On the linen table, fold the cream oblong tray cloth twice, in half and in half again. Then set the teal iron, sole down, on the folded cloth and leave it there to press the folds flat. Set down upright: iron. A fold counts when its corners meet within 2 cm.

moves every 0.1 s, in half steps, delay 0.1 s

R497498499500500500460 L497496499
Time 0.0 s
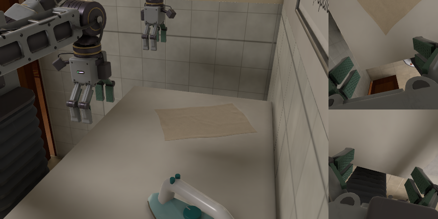C526 R455587425499600500472500404112e392542347 L492575539501600500471500404112e406521593

R507502512501496497460
R524508534503488492460
R543514556506482487460
R557520575506476483463
R564522583507474480500e542512559
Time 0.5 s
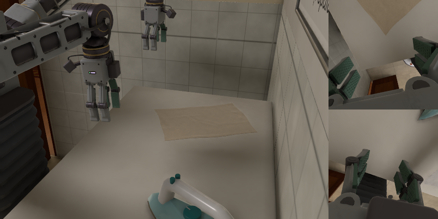C526 R462590434506600503482504402058e396544352 L492575539500600500471500404112e406521593

R565522584507474478500e537512558
R564522583506474476500e536516561 L495496498
R564524583504472477500e533516564
R564524583504472477500
R565522584503474475500
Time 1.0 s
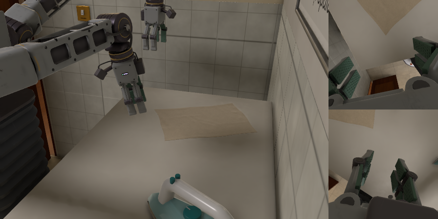C526 R481597458522597511509510401050e407547368 L492575539500600500471500404112e406521593

R565522584503474475500
R565522584501474474500
R563528581501476474500e519520578
R561536580501478474500e516522582
R553552570500480477500
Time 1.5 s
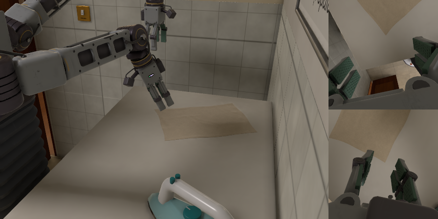C526 R499605481539590520534506406050e413553388 L492575539500600500471500404112e406521593

R541572555499484481500
R526572533499490487500
R509560513
R500536500500498496500
R497512497
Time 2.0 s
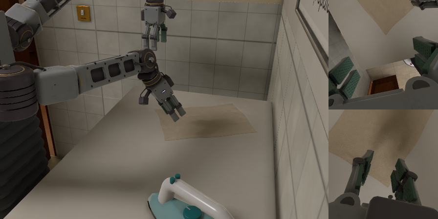C526 R508623492546586523544500410050e415563402 L492575539500600499471500404112e406521593

hold
hold
hold
hold
hold
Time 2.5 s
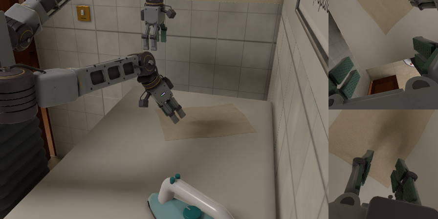C526 R508624492547585523545500410050e415564402 L492575539500600499471500404112e406521593

R495494498
R494492496
hold
hold
hold
R498514501
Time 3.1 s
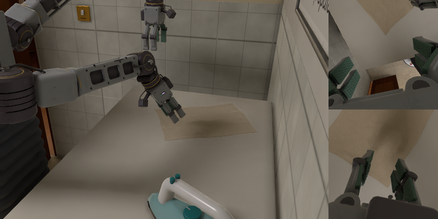C526 R507623492547585523544500410050e415564402 L492575539500600499471500404112e406521593

R501548504
R503564503
R500552500
R497526497
R495508498
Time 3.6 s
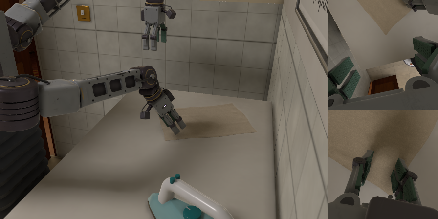C526 R508636493547585523545500410050e414570405 L492575539500600499471500404112e406521593

R497500499
R497500499
R498500501
hold
hold
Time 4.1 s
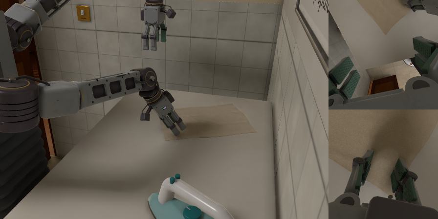C526 R509636493547585524545500410050e414571405 L492575539500600499471500404112e406521593

hold
R489500494
R474502482
R458506469
R447510458
R438514451
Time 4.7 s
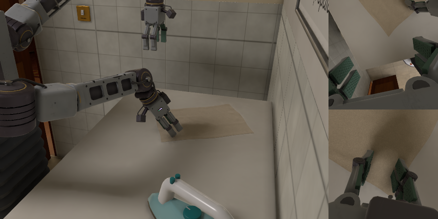C526 R504637490547585524544501410050e414571398 L492575539500600499471499404112e406521593

R436520450
R436524450
R433530449
R431534447
R431540447
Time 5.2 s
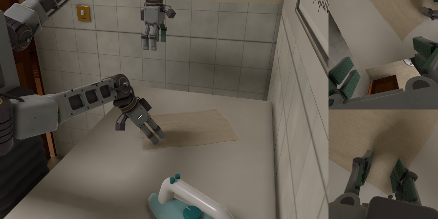C526 R488637478549584525545501411049e410570377 L491575539500600499471500404112e406521593

R430544446
R427548444
R431550449497502508497
R446550459497502508505
R463544471
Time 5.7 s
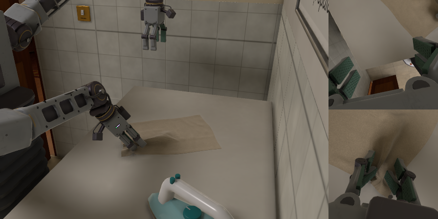C526 R473638466549584525545500411042e404571361 L491575539500600499471500404112e406521593

R480536482
R487534488497500503490
R488534492497500503490
R490534491499500503490
hold
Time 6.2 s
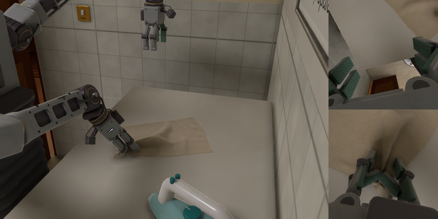C526 R469640463548584524545500411040e402571359 L491575539500600499471500404112e406521593

hold
R494504496
R490510491
R493508492
R493502494
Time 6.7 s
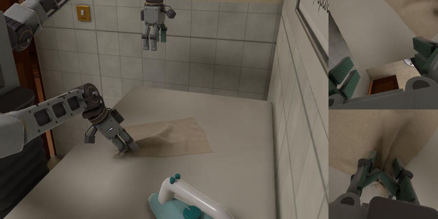C526 R468639463547585524545501411037e402571358 L492575539500600499471500404112e406521593

R497496497
R497494497
R497490499499500498490
R497488499500500500490
R497480499500500500505
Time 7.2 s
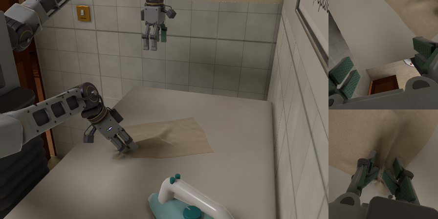C526 R468638462547585524545500410035e401570358 L492575539500600499471500404112e406521593

R497476499
R496482500
hold
hold
hold
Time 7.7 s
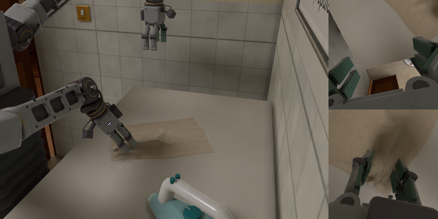C526 R468634463547585524545500410051e401569357 L492575539500600499471500404112e406521593

hold
R494488500498506507487
R490482502497510514500
R490484502495514519500
R489492500493518522500
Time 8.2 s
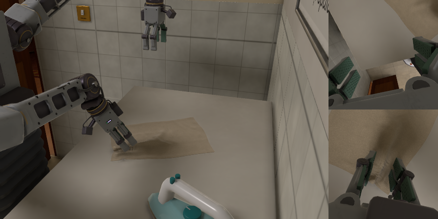C526 R467633463543588521541502409038e402568359 L492575539500600499471500404112e406521593

R488498502492518523500
R488506502492518523500
R488508502492520523500
R487508501491518521500
R490504502494510513500
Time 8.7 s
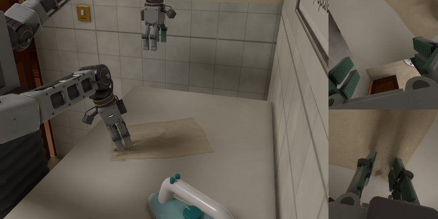C526 R465633463526596508524501403038e407567368 L492575539500600499471500404112e406521593

R496498500
hold
hold
R497500499
R495510498
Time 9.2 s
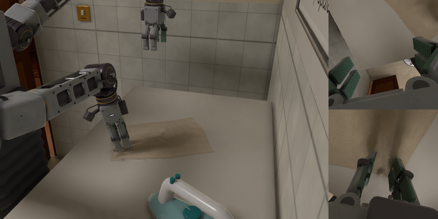C526 R464634464520598504519500402038e408567371 L492575539500600499471500404112e406521593

R494520496
R494516496
R497506497
R497500499
R497500499
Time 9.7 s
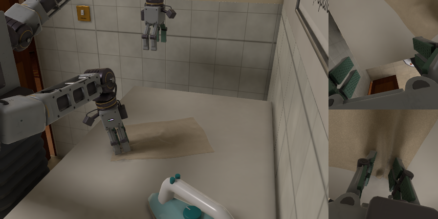C526 R463638463520598504520500402038e408569370 L492575539500600499471500404112e406521593

hold
hold
R499502496500500500532
R499504492
R498504490
R498502490
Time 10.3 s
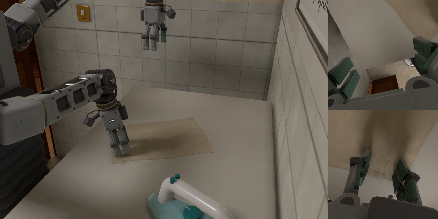C526 R464638462520598504519500402066e408569370 L492575539500600499471500404112e406521593

R499500492
hold
hold
hold
R497480499499500498490 L485520482486494492460
R497464499499500498490 L473540468475488484460
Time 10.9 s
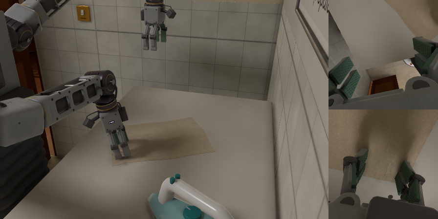C526 R464639461520598504520500402070e407569369 L492575539500600499471500404112e406521593

R496468501500500500462 L470536473477490485460
R496480500 L479520478483494489460
R497486499 L484516480486494492460
R497486499501500502500 L485516482487494494461
R496486500 L485518482487494494500
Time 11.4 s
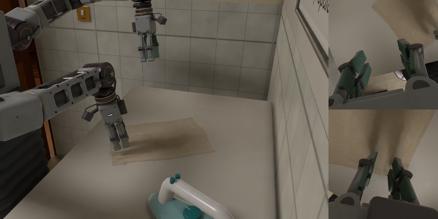C526 R463633462520598504520500402031e407567369 L486584532513597482478485404060e399539604

R496486501 L483518485487496494500
R494486502 L484518487487496494500
R494486500 L483518485487494494500
R493488503499500503500 L485520478486494492500
R490490506498500507500 L487526471484494491500e495606493
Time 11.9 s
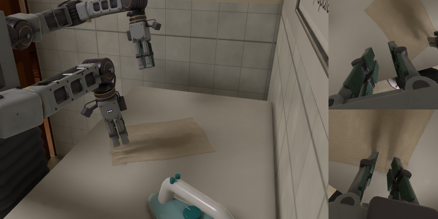C526 R463629462519598504520500402031e408566369 L483589528519593470482474405032e397560608

R488490509498500507500 L488530468482492492500e494608485
R487490511498500507500 L489530466482490492500e486588486
R487488511498500507500 L490528468484490491500e482574486
R485492510500498506500 L493524471486492492500e484546491
R488494509500498504500 L505514474494494496500e502502499
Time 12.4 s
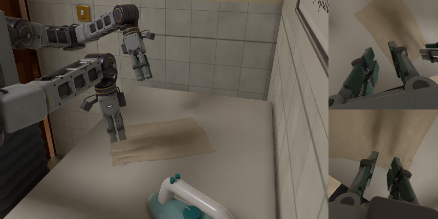C526 R460627465513599502520500402031e409565373 L481598520530586458487460409032e393587605

R490496506500500504500 L514508480500494500500
R490498506500500504500 L517506483503494501500
R490498508498500505500 L517506483502494499500
R490496508498500505500 L517506483502494499500
R488496509500500504500 L515506483502494499500e524482495
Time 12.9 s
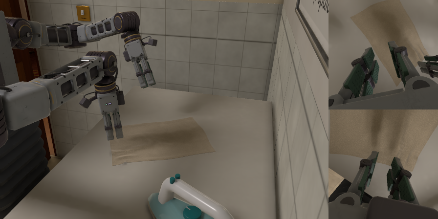C526 R458627467508600501520500402031e410565375 L485602514533585458492459409032e396582605

R488498507500500504500 L515504483502496499500e530514482
R490498506500498504500 L517506483502496499500e534536472
R493498505500498504500 L523504481504494500500e540548465
R493498503500500504500 L527500481507494502500
R493498503 L529498480509496501500
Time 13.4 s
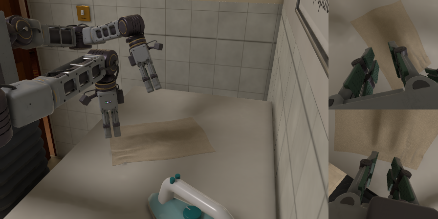C526 R456627470503600501521500402031e411566378 L491604510535586462496461408032e404585600

R493496503501500502500 L527500481509496501500
R493496503499500503500 L525500482509494501500
R493496503499500503500 L526500484510494503500
R494498502 L536502477511494502500
R496498501 L552502469515490501500
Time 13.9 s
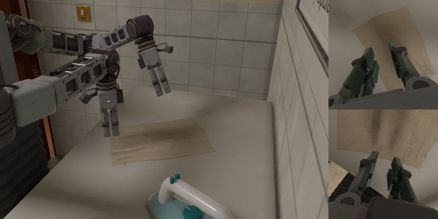C526 R455627471501600500521500402031e411566379 L499605505534590471502469405032e416592589

R497498499 L561504464518488502500
L568506459520488503500
L576510453524486501500
L580520452524486501500
L573548457522486500500
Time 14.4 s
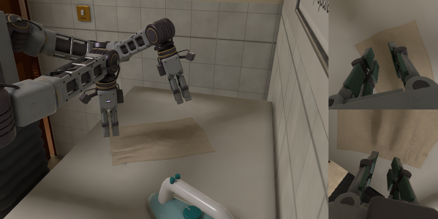C526 R455627471500600500521500402031e411566380 L518608495533594491513486402032e435594566

L558570467517488500500
L530570482510494498500
L509552495
L498528501
hold
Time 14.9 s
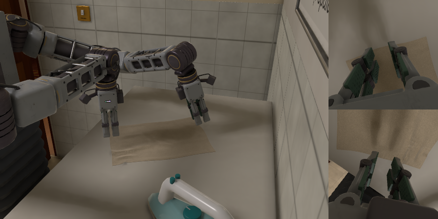C526 R455627471500600500521500402031e411566380 L531624487531595506521500402032e441595550

hold
hold
hold
hold
L496494500
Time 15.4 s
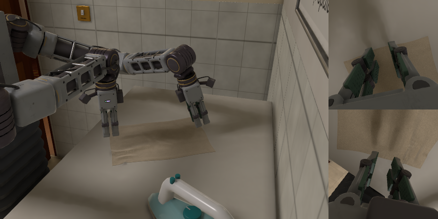C526 R455627471500600500521500402031e411566380 L531625487532595506521499402032e441596550

R498498501 L496492500
hold
hold
hold
R507514502 L499514498
R527542509500498500500 L504546499
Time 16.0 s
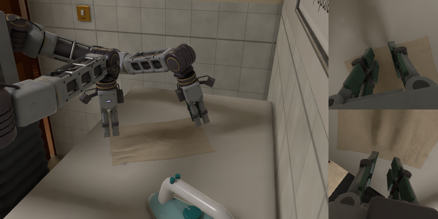C526 R455627471500600500521500402031e411566380 L531625488532595506521499402032e441596551

R532554511 L504560500
R517540506 L503548501
R502516499 L499526498
L496516500
R497498497 L495512498
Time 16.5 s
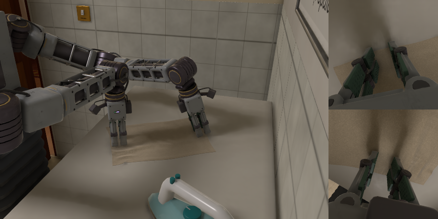C526 R460638473500600500522500402031e412571385 L533635488532594506521499402032e439599550

R499502498 L495508498
R500504500 L496508500
R500500500
hold
hold
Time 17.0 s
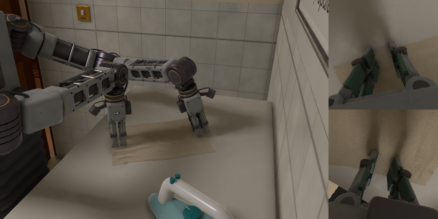C526 R460638473500600500522500402031e412572385 L532635488532595506521499402032e439600550

hold
R497498499
R497502499 L496506500
R497504499
R499504498
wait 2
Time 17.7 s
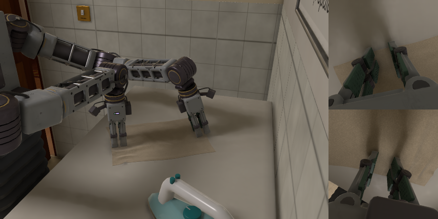C526 R460639473500600500522500402031e412572385 L532635488532594506521499402032e439600550

R497504499500500500490 L496506500502500499490
R497504499500500500490 L496506500502500499490
R497502499500500500490 L496506500501500502490
R497502499500500500490 L496506500501500502490
R497504499499500498490 L496504500502500499490
R497502499499500498494 L496504501502498499494
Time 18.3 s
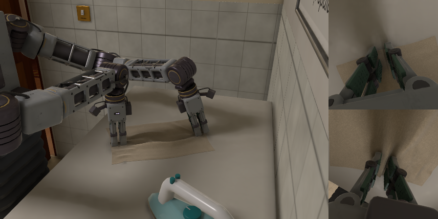C526 R460639473500600500522500402012e412572385 L532635487532595506521499402012e439600550

R497502497500500500495 L496504501500498500494
L497504499500500500500
L497504499502500499495
R497504499
hold
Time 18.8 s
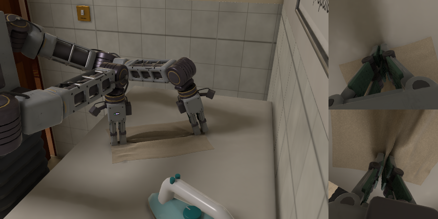C526 R460639473500600500522500402007e412572385 L532635487533594506522499402002e439600550

hold
hold
hold
R497482499 L496484501
R496458501 L495464504
R497432508 L494438507
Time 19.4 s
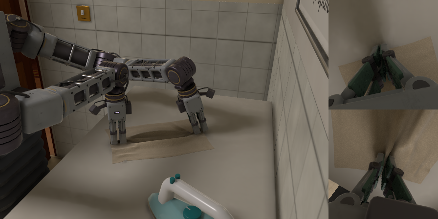C526 R460637473500600500522500402007e412572385 L532634488533594507522499402002e439600550

R494420511 L491424510
R492414518e506458517 L491418516
R492418523 L491422521e511470506
R493424520502500499500 L493424522501500502500
R496434512504500500500 L496432512503500501500
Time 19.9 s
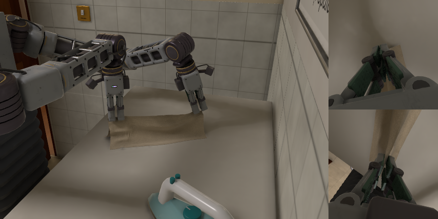C526 R459615478500600500522500402007e413562387 L530614492533594507522499402002e441594553

R502484482507500502500 L502484482508500503500
R511530451510500503500 L511528451511498502500
R513554435512500504500 L513552435513498501500
R514556437514500503500 L512552436513498501500
R512554442512500504500 L510552443511498502500
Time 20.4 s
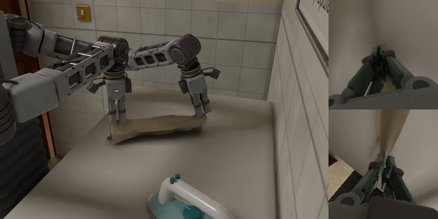C526 R462618469498600509522509403007e411564379 L533617483530594515523508403002e445591543

R510552443512500504500 L511550444511498500500
R511548440514500503500 L511548440513498501500
R512542437516500502500 L512542437516498502500
R510530447513500501500 L509528445513498501500
R506518461510500503500 L505514462511498500500
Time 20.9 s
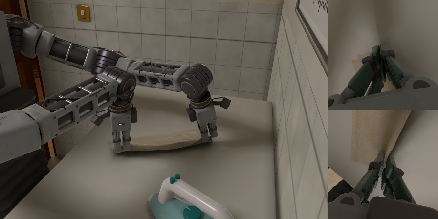C526 R466632453495597522521522405007e404575364 L537631467526593528524522405002e447589521

R502504482 L502504482
hold
hold
hold
hold
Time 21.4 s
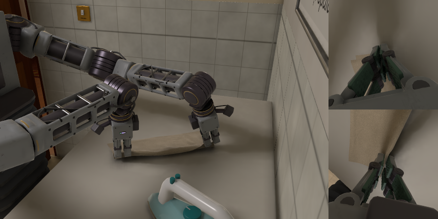C526 R466634449494597525521526406007e402578360 L538632463526592531525525406001e447587512

hold
R497498499 L496496500500500500540
L496496500500500500540
L496496501500500500540
L496496501500500500539
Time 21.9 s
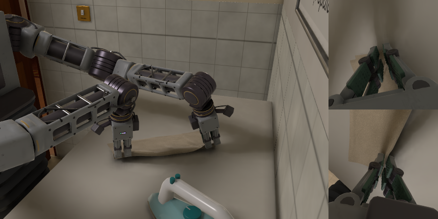C526 R467634449494597525521525406007e402578361 L538632463526592531525525406020e447587512

hold
hold
L496490501
L496478501
L498468507496504500500
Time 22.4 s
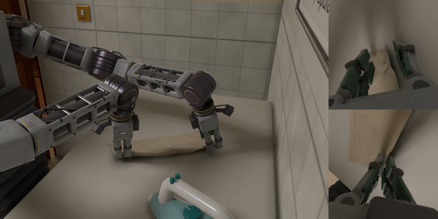C526 R467634449494597525521525406007e402578361 L538631463525592531525525406051e447587512

L501464519489510500500
L504474533483514500500e506504554
L505490536479516502500e500510560
L506506538477518500500e494520562
L506512538477520500500
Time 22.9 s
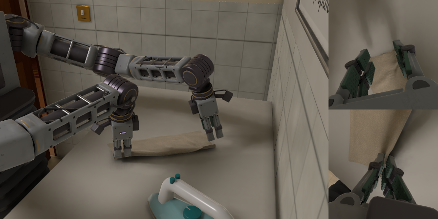C526 R466634449494597525521525406007e402578360 L539626470528595515514511402051e448588525

L503518531482516498500
L500524517489508498500
L498522505
R499496496502500499500 L498508501
L497498499500500500500
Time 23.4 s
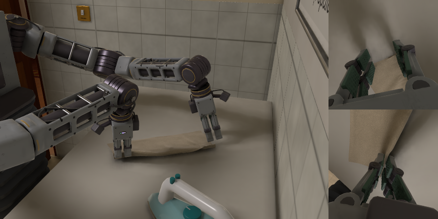C526 R467634449494597525521526406007e402578361 L541632476530595501504499400051e445594537

hold
R496498501
L499506503
L502522506
L501524504
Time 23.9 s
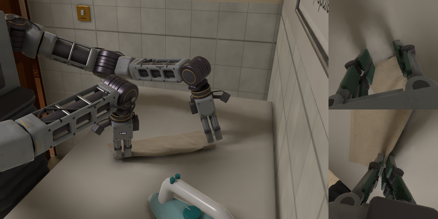C526 R467634449494597525521526406007e402578360 L541633477530595501504499400051e445594537

L501512502
hold
L498502501
hold
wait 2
L497502499502498499522
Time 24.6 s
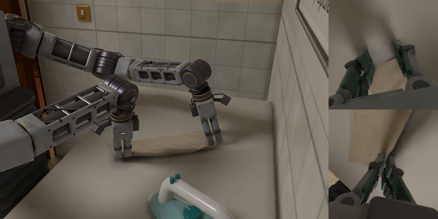C526 R467634449494597525521526406007e402578360 L542635477529596500504499400051e444595537

L500502494502496499500
L500500489502494499500
L499498487502492499500
L500496489500494500500
hold
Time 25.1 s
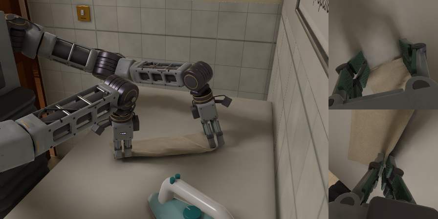C526 R467634449494597525521526406007e402578360 L542636475529596502508500400073e445594534

hold
hold
R497496499500500500523 L501490502
R497494499 L504482500
R497478499 L504466500
